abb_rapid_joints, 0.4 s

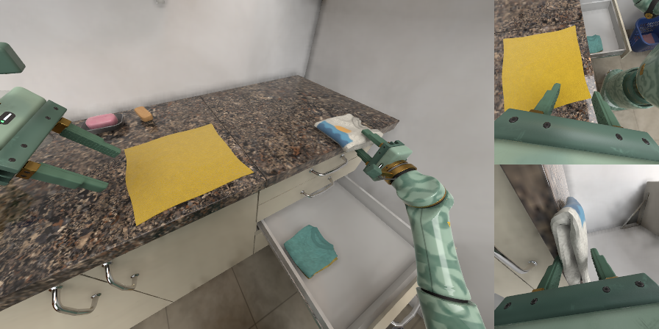R joints 23 23 14 109 -131 38 50, 649 -365 418, 98 21 0, 0 0 100, 52. L joints 87 77 -37 132 147 -101 7, 416 238 544, 20 -51 -83, -98 -16 -14, 60. Torso joints 168. Base. Head 0 46. Camera 229 0 743, 70 0 -72, 0 -100 0
T_ROB_R: MoveAbsJ [22.6,23.0,14.2,108.6,-131.4,38.1,49.7], vmax, fine, tool0;
T_ROB_R: g_MoveTo 52.4;
T_ROB_L: MoveAbsJ [86.7,77.4,-37.1,132.0,147.2,-101.0,6.5], vmax, fine, tool0;
T_ROB_L: g_MoveTo 60.2;
Set_torso [167.8];
Set_base [0.0,0.0,0.0];
Set_head [0.1,45.8];

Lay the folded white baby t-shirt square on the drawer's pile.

T_ROB_R: MoveAbsJ [22.7,23.0,14.3,108.7,-131.6,38.2,49.9], vmax, fine, tool0;
T_ROB_R: g_MoveTo 38.4;
Set_base [-0.1,0.0,0.0];
Set_head [0.0,45.8];
